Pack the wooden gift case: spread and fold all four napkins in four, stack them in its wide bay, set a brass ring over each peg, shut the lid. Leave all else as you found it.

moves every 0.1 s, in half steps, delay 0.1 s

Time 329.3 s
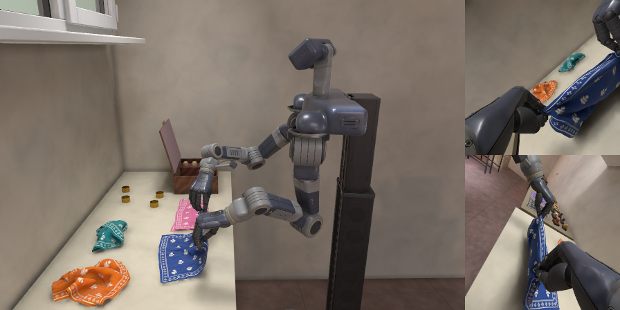C517 R472648564496599485472485405000t516546622i522551626m503547626r487547622l473549609e525625653 L474648504466594504593534489000t517451622i523445627m505460621r488453622l472451609e566652530

R470452500496504502500e475470500 L470450498
R469452501495504503500e475470500 L468450499
R467452502495504503500 L466452500
R468452504494504501500 L466452500e458478391
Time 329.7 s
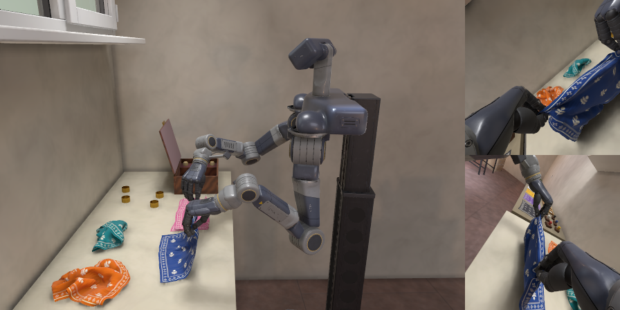C517 R464638563494598482470481407000t516546622i522551626m503546626r487547622l473549609e519619652 L466637504466594504593534489000t517451622i523445627m505460621r488453622l472451609e560652505

R467452502494504501500 L466452500e453470403
R467454502495504503500 L466452500
R465454503495504503500 L463452499
R464454501495504503500 L463452499
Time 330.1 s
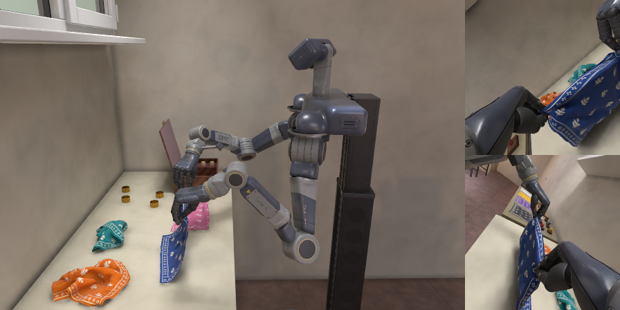C517 R457628563492597478467477408000t516546622i522551626m503546626r487547622l473549609e515614651 L458627504466594504593534489000t517451622i523445627m505460621r488453622l472451609e548644487

R464456501495504503500 L463454499
R463456504495504503500 L463454499
R463454504493506504500 L464454501
R465454503493506504500 L464452501
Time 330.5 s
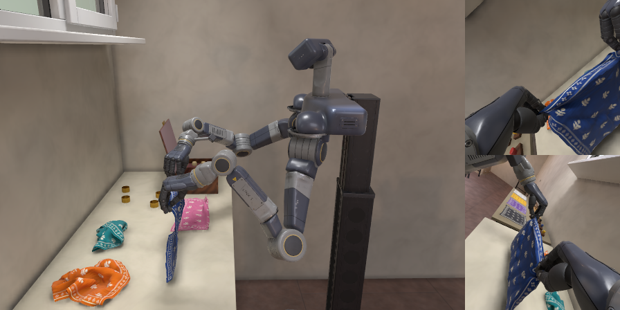C517 R448618563490596475465473411000t516546622i522551626m503546626r487547622l473549609e511608648 L449617504466594504593534489000t517451622i523445627m505460621r488453622l472451609e536635478

R465456503493506504500 L464452501
R462456502493506504500e483468489 L462454502
R461460503493504504500 L460458501
R458464502493504504500 L457462500e458456486
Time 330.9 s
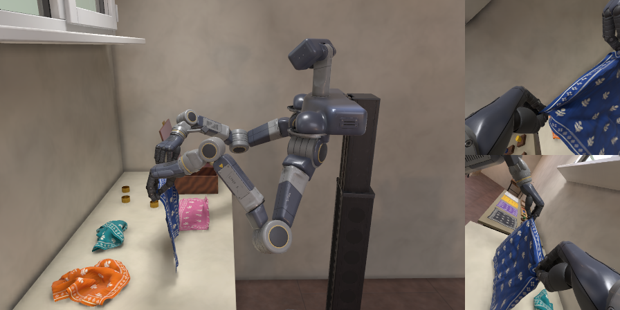C517 R439609563487594470462467414000t516546622i522551626m503546626r487547622l473549609e507602645 L440607504466594504593534489000t517451622i523445627m505460621r488453622l472451609e525626474

R454472502493506504500 L453468500
R451480501495506503500 L450476500
R447490503495504503500 L445488500
R447498503496502505500 L445496500
